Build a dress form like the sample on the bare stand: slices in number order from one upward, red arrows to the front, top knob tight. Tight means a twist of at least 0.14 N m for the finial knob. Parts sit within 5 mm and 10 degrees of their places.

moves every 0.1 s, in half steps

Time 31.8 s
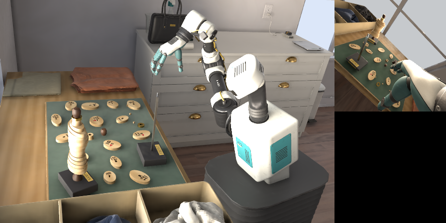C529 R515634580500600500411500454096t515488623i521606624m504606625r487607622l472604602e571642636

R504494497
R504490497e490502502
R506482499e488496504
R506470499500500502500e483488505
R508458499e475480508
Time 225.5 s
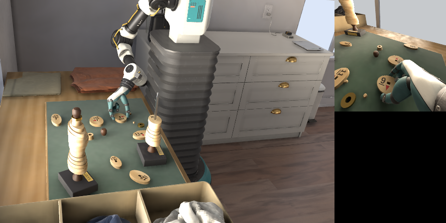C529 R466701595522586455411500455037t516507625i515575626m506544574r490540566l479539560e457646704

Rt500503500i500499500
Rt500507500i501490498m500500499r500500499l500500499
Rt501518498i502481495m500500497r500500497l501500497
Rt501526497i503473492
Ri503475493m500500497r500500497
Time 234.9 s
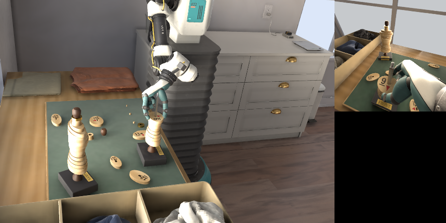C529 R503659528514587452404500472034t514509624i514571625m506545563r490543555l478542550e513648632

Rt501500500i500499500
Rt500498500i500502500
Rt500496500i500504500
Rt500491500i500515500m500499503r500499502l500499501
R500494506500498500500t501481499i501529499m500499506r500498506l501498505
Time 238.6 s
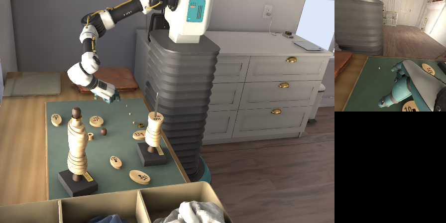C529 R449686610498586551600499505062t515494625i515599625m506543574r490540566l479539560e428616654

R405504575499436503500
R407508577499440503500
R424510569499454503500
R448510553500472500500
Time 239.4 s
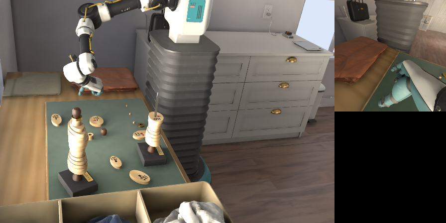C529 R429689626479587545591499543062t515494625i515599625m506543574r490540566l479539560e423606657

hold
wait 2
R502498499
hold
hold
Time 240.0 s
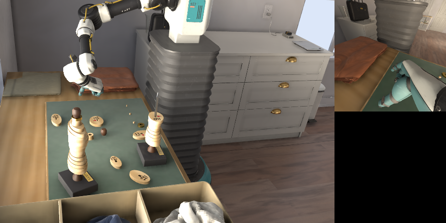C529 R429689626479587545591499542062t515494625i515599625m506543574r490540566l479539560e424607658

hold
hold
B505500500
B513500500
B524500499
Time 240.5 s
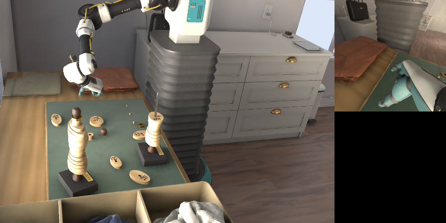C529 R430689624479587545591500542062t515494625i515599625m506543574r490540566l479539560e424607656

B533501499
B541501498
B546501498
B550501498
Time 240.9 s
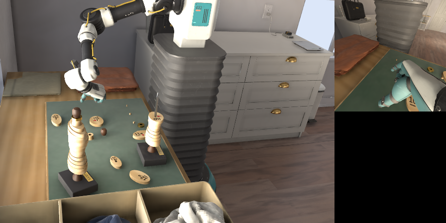C529 R435689610479587546591499542062t515494625i515599625m506543574r490540566l479539560e429608641

B551502498
B550502498
B547501498
B543501499
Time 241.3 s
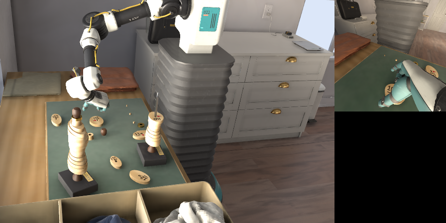C529 R441689590480587546591500541062t515494625i515599625m506543574r490540566l479539560e435607622

B536501499
B528501499
B518500499
B508500500
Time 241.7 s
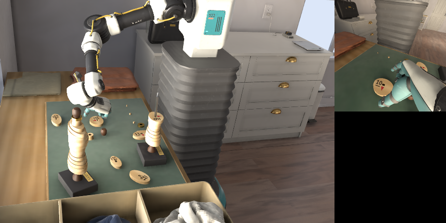C529 R445689578480586546591499541062t515494625i515599625m506543574r490540566l479539560e439607611

hold
hold
hold
hold
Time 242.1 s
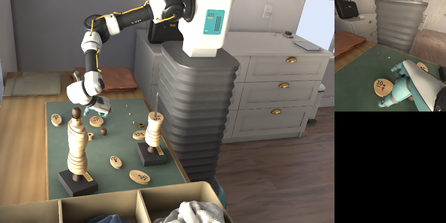C529 R444689579480587545591499541062t515494625i515599625m506543574r490540566l479539560e439607610

hold
hold
hold
hold
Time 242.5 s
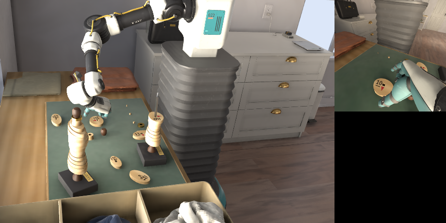C529 R444689579480587546591499541062t515494625i515599625m506543574r490540566l479539560e439607610

E499501
E484507
E458519
E432531
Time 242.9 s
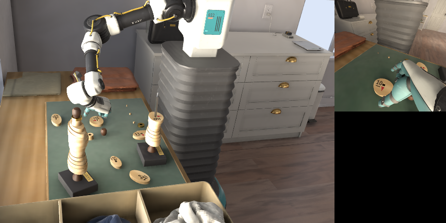C529 R444689579480587546591499541062t515494625i515599625m506543574r490540566l479539560e439607610

E420536
E431531
hold
hold
